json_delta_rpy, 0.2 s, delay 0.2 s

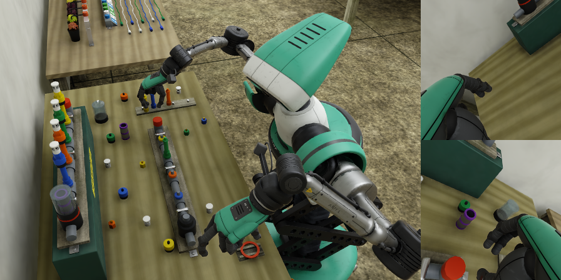R 504 -334 121, 4 0 -100, 94 -33 4, 29, tips 16 26 124, 24 71 125, 6 70 125, -10 40 65, -21 39 59. L 443 399 273, 0 0 -100, -100 0 0, 96, tips 15 12 123, 24 -105 124, 6 -106 125, -10 -40 66, -21 -39 59. Base. Camera 612 865 1001, -19 -72 -67, -96 27 -1

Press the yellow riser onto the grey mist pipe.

{"right": {"position": {"x": 1.2, "y": -8.8, "z": 1.4}, "rotation": {"roll": 0.0, "pitch": 0.1, "yaw": 7.9}, "grip": 0.36}}
